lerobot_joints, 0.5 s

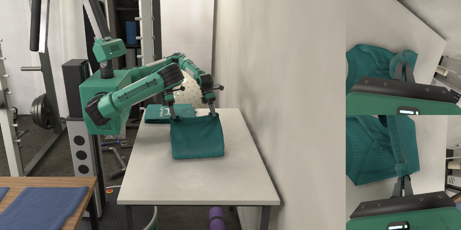R joints 118 5 -104 117 -78 98 -87, 416 -13 967, 28 -43 -86, 17 -86 49, 7. L joints 105 32 -102 100 98 -53 81, 639 31 965, 27 -44 -86, 17 -86 49, 7. Torso joints 534. Base. Camera 563 -1603 1657, -9 92 -39, 100 9 -2
{"right_j1.pos": 118.2, "right_j2.pos": 4.7, "right_j3.pos": -104.0, "right_j4.pos": 117.5, "right_j5.pos": -78.0, "right_j6.pos": 97.7, "right_j7.pos": -87.5, "right_grip.pos": 6, "left_j1.pos": 105.0, "left_j2.pos": 32.5, "left_j3.pos": -102.0, "left_j4.pos": 99.6, "left_j5.pos": 97.6, "left_j6.pos": -53.5, "left_j7.pos": 80.5, "left_grip.pos": 7, "t1.pos": 533.8, "forward.pos": 0.0, "left.pos": 0.0, "turn_left.pos": 0.0}

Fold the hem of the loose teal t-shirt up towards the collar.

{"right_j1.pos": 114.3, "right_j2.pos": -3.6, "right_j3.pos": -107.3, "right_j4.pos": 112.2, "right_j5.pos": -79.0, "right_j6.pos": 98.1, "right_j7.pos": -84.6, "right_grip.pos": 5, "left_j1.pos": 101.1, "left_j2.pos": 38.4, "left_j3.pos": -103.7, "left_j4.pos": 103.0, "left_j5.pos": 95.9, "left_j6.pos": -47.4, "left_j7.pos": 77.2, "left_grip.pos": 5, "t1.pos": 533.6, "forward.pos": -0.1, "left.pos": 0.1, "turn_left.pos": 0.0}
